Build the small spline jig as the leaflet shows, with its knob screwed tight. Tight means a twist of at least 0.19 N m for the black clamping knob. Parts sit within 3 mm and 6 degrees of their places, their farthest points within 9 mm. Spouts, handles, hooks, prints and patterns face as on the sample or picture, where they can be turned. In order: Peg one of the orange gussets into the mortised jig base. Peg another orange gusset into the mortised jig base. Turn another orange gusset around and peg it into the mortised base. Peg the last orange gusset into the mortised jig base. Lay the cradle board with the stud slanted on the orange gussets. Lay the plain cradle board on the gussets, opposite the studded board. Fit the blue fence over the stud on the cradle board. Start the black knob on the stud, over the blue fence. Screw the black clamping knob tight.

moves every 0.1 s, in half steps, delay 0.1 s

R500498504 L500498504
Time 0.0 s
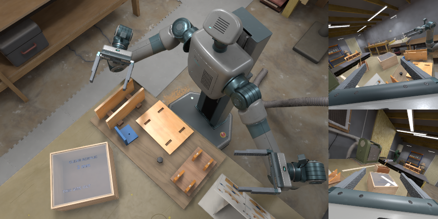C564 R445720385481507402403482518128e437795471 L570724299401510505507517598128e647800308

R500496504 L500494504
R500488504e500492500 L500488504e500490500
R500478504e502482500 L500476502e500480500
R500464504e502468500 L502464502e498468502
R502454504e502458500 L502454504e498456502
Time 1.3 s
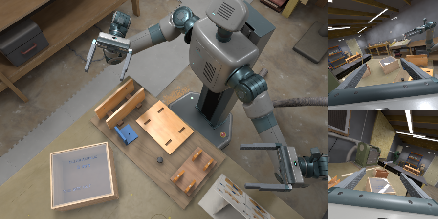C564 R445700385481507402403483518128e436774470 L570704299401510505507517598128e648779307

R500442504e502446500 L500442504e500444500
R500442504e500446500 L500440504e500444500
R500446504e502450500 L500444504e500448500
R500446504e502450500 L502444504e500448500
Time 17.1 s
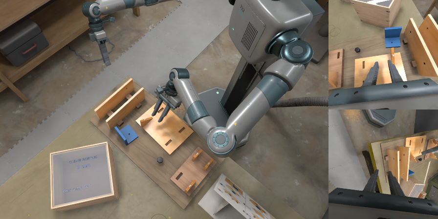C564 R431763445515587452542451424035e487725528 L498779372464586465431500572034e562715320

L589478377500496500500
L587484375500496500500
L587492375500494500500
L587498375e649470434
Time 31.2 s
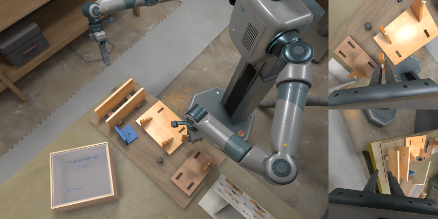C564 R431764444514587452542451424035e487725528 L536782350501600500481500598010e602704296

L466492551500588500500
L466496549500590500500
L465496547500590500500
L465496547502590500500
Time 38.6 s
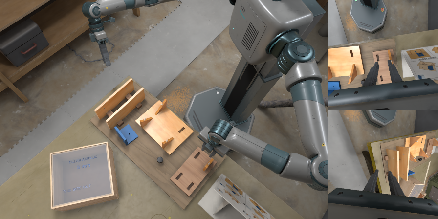C564 R432763444514587452542451424035e487726528 L557774328500600501574501433033e630691290

L528558470
L511536487
hold
hold
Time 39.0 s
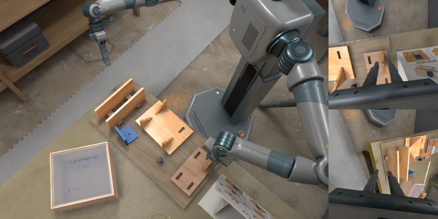C564 R432763444514587452542451424035e487726528 L561784322500600500574500433033e637694291

hold
hold
hold
L502518504
L500540504
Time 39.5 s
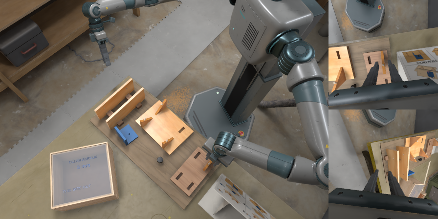C564 R432763444514587452542451424035e487726528 L561784322500600500574500433033e637694291

L502564504e476514500
L500574504e472518500
L502570502500500500500e472522502
L502558504500500500490
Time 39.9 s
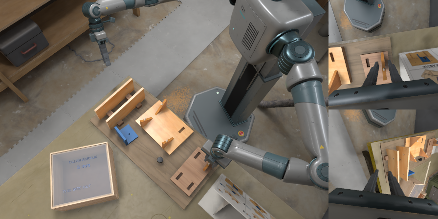C564 R432763444514587452542451424035e487726528 L561793322500600500574500433033e635696291

L502534502
hold
hold
L502498502500500500476
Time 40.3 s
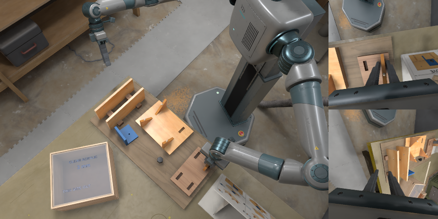C564 R432763444514587452542451424035e487726528 L561801322500600500574500433023e632699291

hold
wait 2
L502494502
L502476502
L500454502
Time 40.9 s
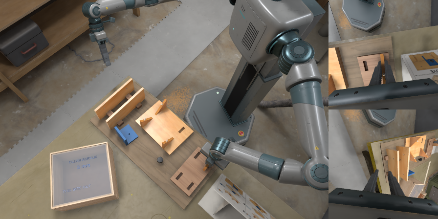C564 R432763444514587452542451424035e487726528 L561801322500600500574500433011e632699291

L495436508500492500500
L489430519500482500500
L479438534500462500500
L469454546500442500500
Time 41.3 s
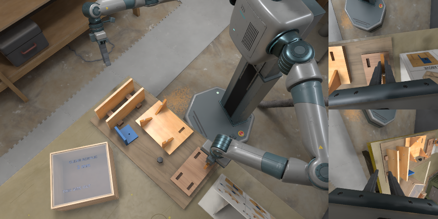C564 R432763444514587452542451424035e487726528 L560792323500600500577500436011e634696291

L464470553500426500500e442502500
L464482551500418500500e438506503
L469490546500416500500e446506502
L473492542500414500500e450510504
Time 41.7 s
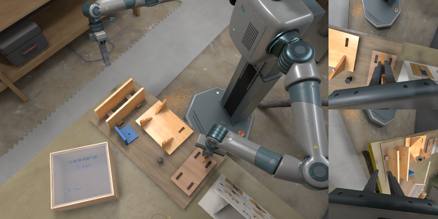C564 R432764444514587452542451424035e487726528 L555786331500600500595500469011e626696291

L477496540500414502500e454512505
L477496538500414502500e458512505
L477498538500416502500e454512507
L477498536502416500500
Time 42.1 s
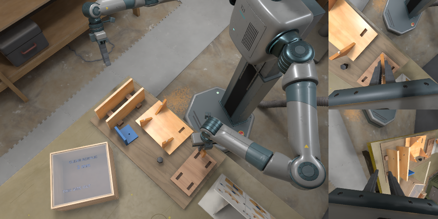C564 R432763444514587452542451424035e487726528 L550785338500600500598500519010e619698291

L477498534500416500500
L479500534500414500500
L479500534500414500500
L479500534500414502500
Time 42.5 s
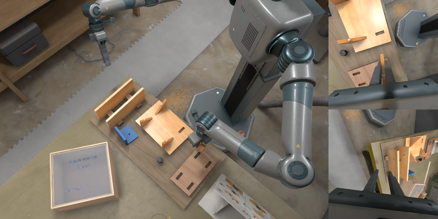C564 R432764444514587452542451424035e487726528 L546785343500600500577500564010e612700293

L479500534500414502500e459512511
L479502534500414502500
L479504536500414500500
L477504536500416500500
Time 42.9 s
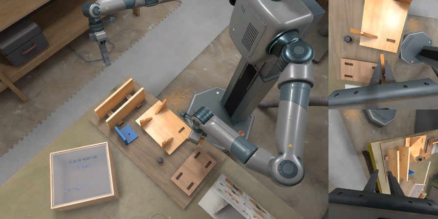C564 R432764444514587452542451424035e487726528 L542786349500600500536500593010e606703294

L477504538500416500500
L475506538500416500500
L473508540500414500500e452526522
L471512544500416500500e448526524
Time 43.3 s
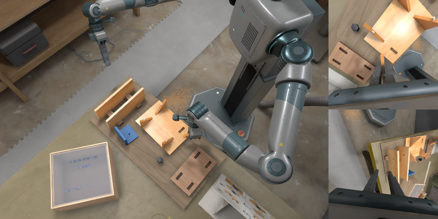C564 R432764444514587452542451424035e487726528 L538787355500600500487500599010e599707297

L466518551500418502500e444528528
L464524553500426502500
L469532546500444502500
L479534534500464500500
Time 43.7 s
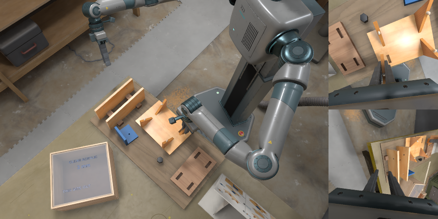C564 R432763444514587452542451424035e487726528 L532790363500600500442500582010e590712301

L491526519
hold
hold
hold
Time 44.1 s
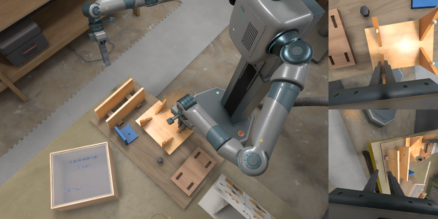C564 R431764444514587452542451424035e487726528 L529795367500600500430500572010e585716305

L502498500
hold
L502504500
L502508500498498500500
L502512500
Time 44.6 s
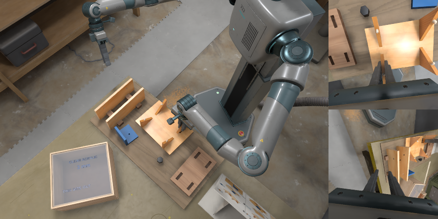C564 R432764444514587452542451424035e487726528 L529795367500600500430500572010e585716305

L502514500
L502518500
L504524500
L504530500
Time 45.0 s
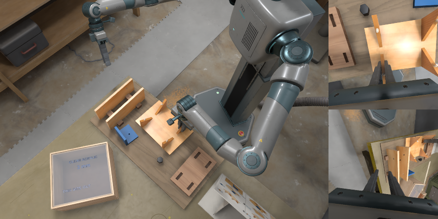C564 R432764444514587452542451424035e487726528 L529798367500600500430501571010e585718305

L508536497500500500500
L510538497500500498500
L512540495
L512544495
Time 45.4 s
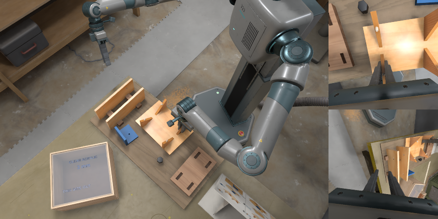C564 R432763445514587452542451424035e487726528 L529800367500600500430500571011e586719305

L512546495
hold
hold
hold
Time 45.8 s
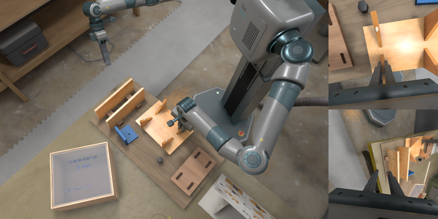C564 R432763445514587452542451424035e487726527 L529800367500600500430500571010e586719306

hold
L508528497
L504510500500500500500
L502502500
L502498500
hold
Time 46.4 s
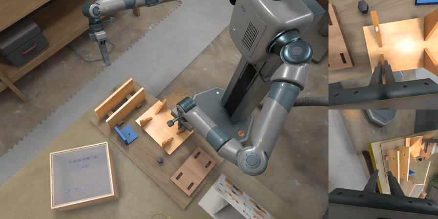C564 R431764444514587452542451424035e487726527 L529800367500600500430500571010e586720305

L502498502500500500519
hold
hold
hold
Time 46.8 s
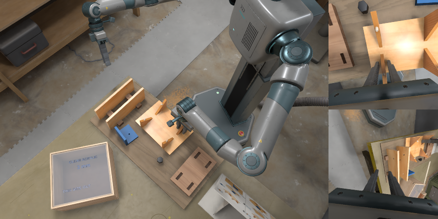C564 R431763444514587452542451424035e487726528 L529800367500600500430500571029e586720306

L502494500
L502474500e494482496
L502448500e492470495
L500418502e489456491
L494400504498498500506e483450493
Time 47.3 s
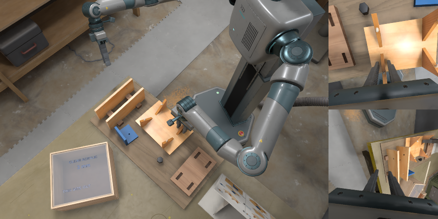C564 R432764444514587452542451424035e487726528 L529797367500600500430500571029e585717305

L471392518496498504500e457448509
L440396535492498507500
L410410553487500511500
L388424563481498515500
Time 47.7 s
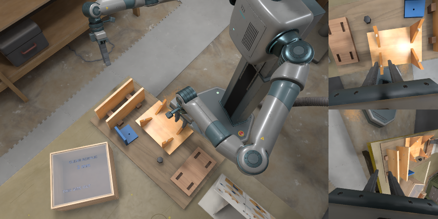C564 R432763444514587452542451424035e487726528 L525780369498600498429500570035e580709305

L377440570478498522500
L371450570474496526500
L367462570472496528500e384472605
L365472568470496530500
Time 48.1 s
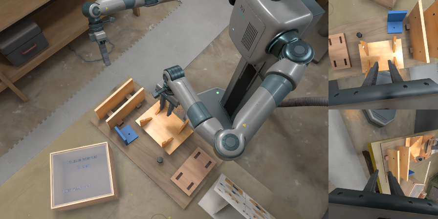C564 R431764444514587452542451424035e487726528 L504769380488598486428501569035e560703319

L363484569472496530500
L363498567474498528500
L366516558480498522500
L377532547485500517500
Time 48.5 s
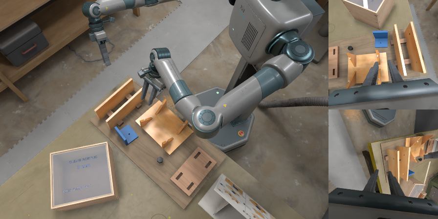C564 R431764445514587452542451424035e487726528 L484765390475593472426501568035e542700339

L406542527491500513500
L437542511
L468530498
hold
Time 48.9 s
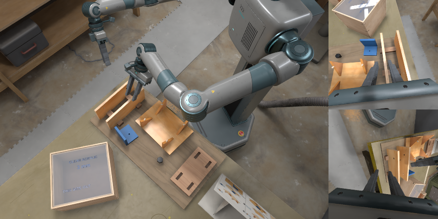C564 R431764445514587452542451424035e487726528 L462771399467587463426500567035e534703354

hold
hold
hold
hold
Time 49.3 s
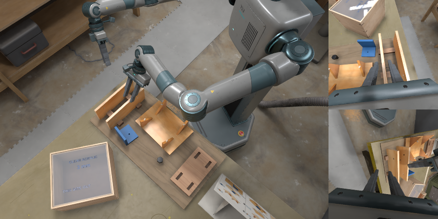C564 R432763444514587452542451424035e487726528 L461773398466587463426499567035e534704355

hold
L506498498
L506498496
hold
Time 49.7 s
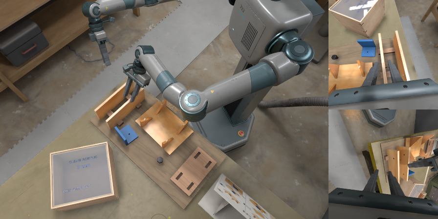C564 R431764445514587452542451424035e487726528 L461774398466587464426499567035e534704355

hold
hold
L497518492
L491538483
L482560473
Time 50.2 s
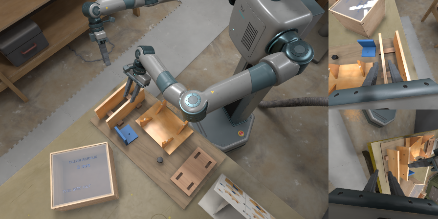C564 R431764445514587452542451424035e487726528 L461774398466587464426499567035e534704354

L476566470
L476562472
L482552477498500500488
L491530485
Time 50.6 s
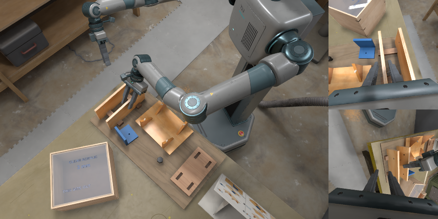C564 R431764445514587452542451424035e487726528 L457784394466587463426500567035e535710355

hold
L502500498
hold
hold
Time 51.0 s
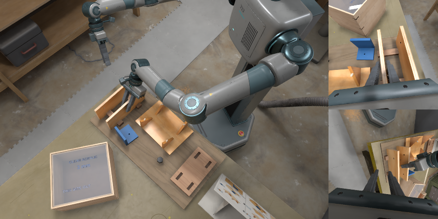C564 R431764445514587452542451424035e487726528 L455789391466586463426500567023e535712356

L502498500502500500476
hold
hold
hold
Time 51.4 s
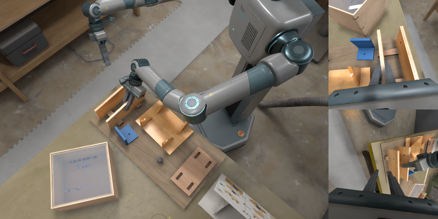C564 R431764445514587452542451424035e487726528 L455789391466587463426500567011e535712356

L504494500
L504474500500500500500e496482500
L504450498500502500500
L512418493502506498500
L525404488508512493500
L548404478519530485500
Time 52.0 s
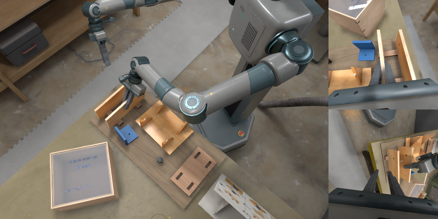C564 R431764445514587452542451424035e487726528 L455783391466587464427500568011e535708354

L570420469528546478500
L581444464538562473500
L583462464542570475500
L580480468544574479500
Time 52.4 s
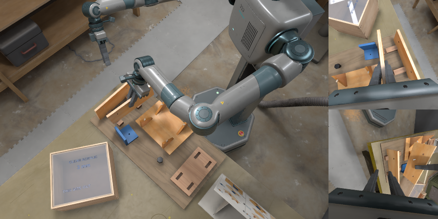C564 R431764445514587452542451424035e487726528 L465769387470594483444497583011e543700336

L576494472547574484500
L572504474549574490500
L570510473552572496500
L570516471554570502500
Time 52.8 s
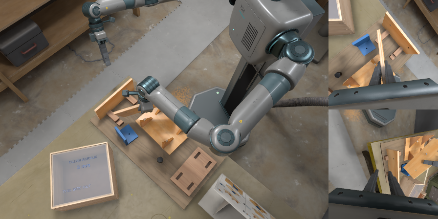C564 R431764444514587452542451424035e487726528 L478767382481596520482476596011e559703319

L568524469555568506500
L568532467557566512500
L566542465557564516500
L559556459556556518500
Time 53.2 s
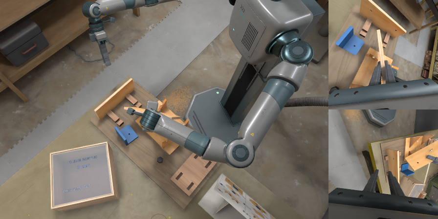C564 R432763444514587452542451424035e487726528 L489771377495584555521447582011e573714311

L551566456548546518500
L531564460533532514500
L514552467519518509500
L502530480508508505500
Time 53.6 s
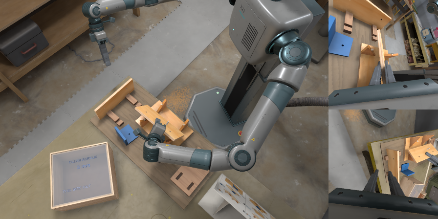C564 R432764444514587452542451424035e487726528 L498781370507564577547430554011e578727313

L499514492
hold
hold
hold
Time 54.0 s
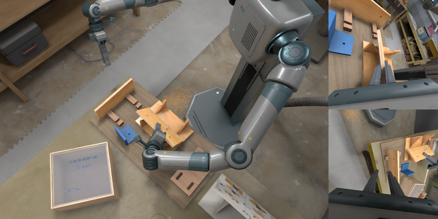C564 R431764444514587452542451424035e487726528 L497786367508561579550429549011e576730315

hold
hold
L502496502
L502494504
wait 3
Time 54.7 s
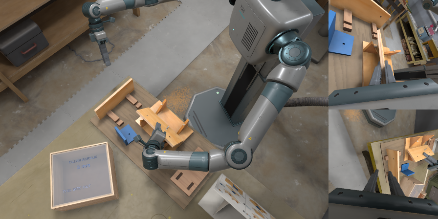C564 R432764444514587452542451424035e487726528 L497786367508561579550429550011e576729315

R511500481502500504500 L498500496
R519502458505496508500 L496504494
R533504429511490519500 L493506492
R539502409519482533500 L496506494
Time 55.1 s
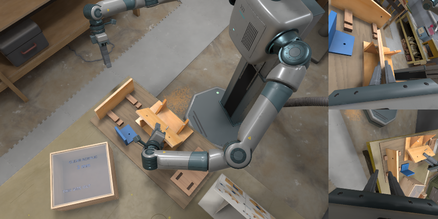C564 R433764440513588454544453423035e487726527 L497786367508561579551429550011e576730316

R546504392528474546500 L496506494
R545506386534468554500 L498506494
R542518389536468549500e489488388 L498508494
R533530401531472540500e498496390 L498510494500500498500
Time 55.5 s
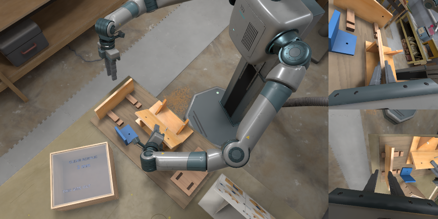C564 R440765422495595470564480426035e485725516 L496788365508561579551429549011e574730317

R519542428522482524500 L498516494
R507544455513490513500 L498522494498500498500
R498532480504496506500 L500526494
L502526496
